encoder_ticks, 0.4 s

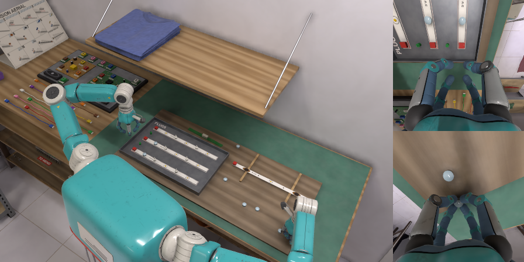R joints 59 95 -52 103 -81 86 -90, 425 -482 851, 0 0 -100, 41 -91 0, 12, tips 0 -13 122, 13 0 122, 0 13 122, -13 0 122. L joints 80 95 -51 130 -66 96 -68, 335 336 946, 0 0 -100, -59 -81 0, 29, tips 0 21 123, 21 0 123, 0 -21 123, -21 0 123. Torso joints 305. Base. Camera -349 -623 2116, 54 45 -71, 66 -75 3
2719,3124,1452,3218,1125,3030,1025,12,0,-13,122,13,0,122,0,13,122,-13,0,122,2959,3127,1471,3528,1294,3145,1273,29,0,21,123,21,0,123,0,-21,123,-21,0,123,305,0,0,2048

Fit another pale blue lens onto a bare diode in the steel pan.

2807,3102,1437,3292,1146,3080,1139,0,0,-5,118,1,0,116,0,2,116,-1,0,116,2985,3132,1441,3529,1296,3137,1270,29,0,21,123,22,0,124,0,-22,123,-21,0,123,304,0,0,2048
